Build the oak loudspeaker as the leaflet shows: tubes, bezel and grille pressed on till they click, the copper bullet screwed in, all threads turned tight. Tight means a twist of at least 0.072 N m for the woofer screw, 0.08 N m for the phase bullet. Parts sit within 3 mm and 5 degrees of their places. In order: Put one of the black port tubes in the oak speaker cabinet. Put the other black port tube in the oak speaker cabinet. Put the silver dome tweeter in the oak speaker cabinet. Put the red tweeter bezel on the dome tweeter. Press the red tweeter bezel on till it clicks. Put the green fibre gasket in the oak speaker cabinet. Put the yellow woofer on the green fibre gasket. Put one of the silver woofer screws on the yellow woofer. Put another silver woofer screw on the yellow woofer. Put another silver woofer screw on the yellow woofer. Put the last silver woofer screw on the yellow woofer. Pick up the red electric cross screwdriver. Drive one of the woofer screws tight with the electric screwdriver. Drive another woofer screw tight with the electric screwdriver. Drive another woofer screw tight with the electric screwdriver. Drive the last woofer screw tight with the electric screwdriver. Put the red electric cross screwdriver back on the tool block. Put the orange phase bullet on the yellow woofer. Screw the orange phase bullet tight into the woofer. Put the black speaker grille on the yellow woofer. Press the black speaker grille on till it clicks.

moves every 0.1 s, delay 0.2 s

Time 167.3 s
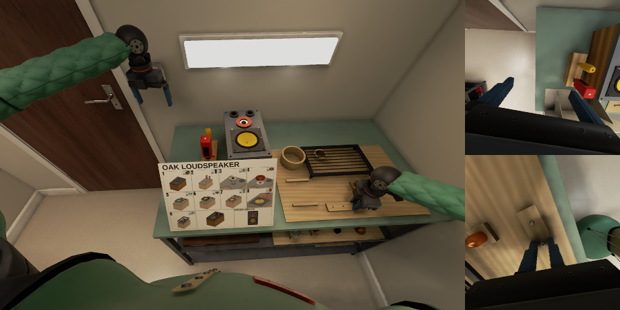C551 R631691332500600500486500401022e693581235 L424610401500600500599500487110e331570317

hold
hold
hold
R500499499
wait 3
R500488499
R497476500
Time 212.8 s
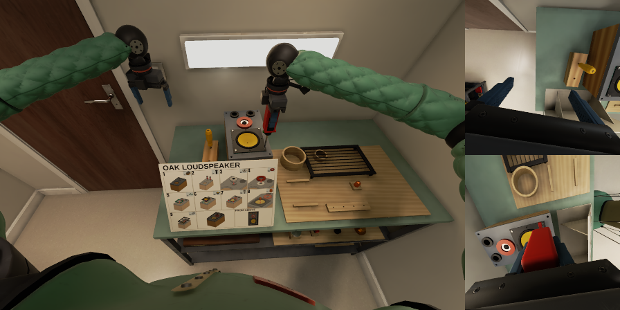C551 R535614378501600501508501400042e648576325 L425611401500600500599500487110e332570316

hold
hold
hold
R501504498500501499500
hold
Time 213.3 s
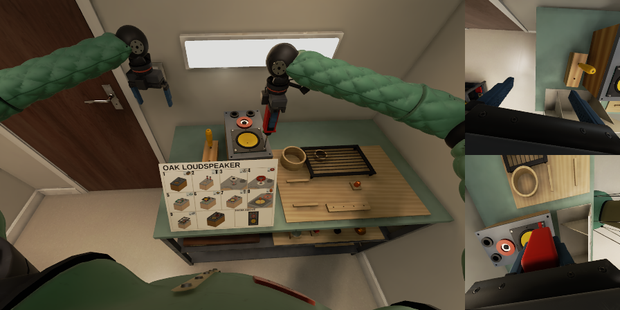C551 R535614379501600501508501400042e648576325 L425611401500600500599500487110e332570316

hold
hold
hold
hold
hold
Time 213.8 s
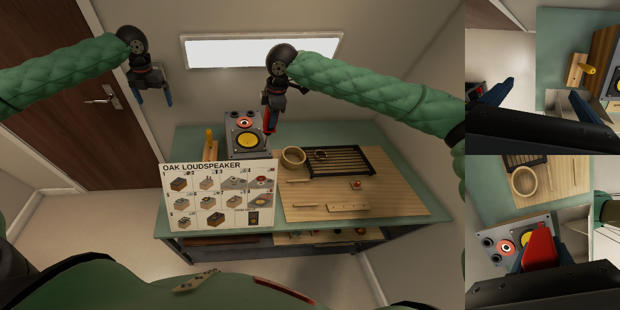C551 R535614378501600501507501400042e648576325 L425611401500600500599500487110e332570316

hold
hold
hold
R502503499
hold
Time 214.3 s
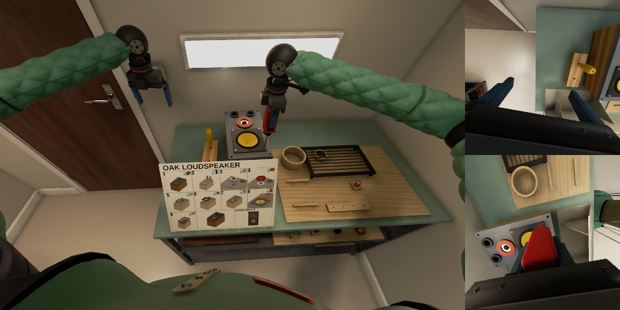C551 R535614378501600501507501400042e648576325 L425611401500600500599500487110e332570316

hold
R501503498
hold
hold
R502503499500501500500
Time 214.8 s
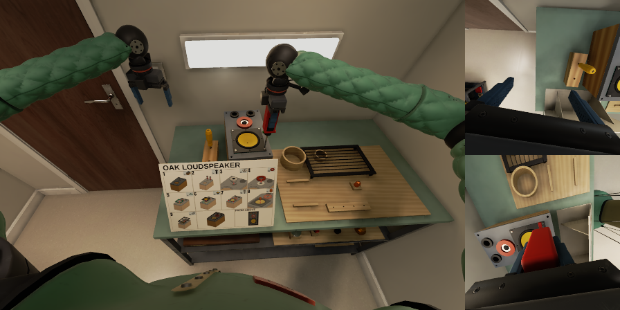C551 R535615378501600501507501400042e648576325 L425611401500600500599500487110e332570316

hold
hold
R501503498
hold
hold
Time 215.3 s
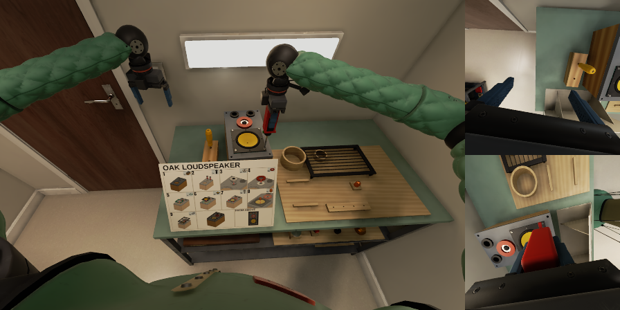C551 R535615379501600501506501400042e648577325 L425611401500600500599500487110e332570316

hold
hold
hold
hold
hold
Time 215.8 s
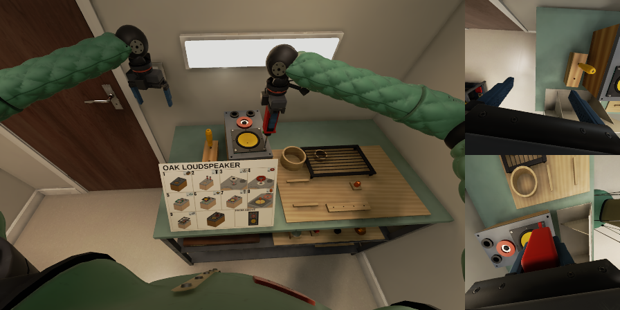C551 R535615378501600501506501400042e648577325 L425611401500600500599500487110e332570316

hold
R501503499
hold
R501498499500500500500
hold
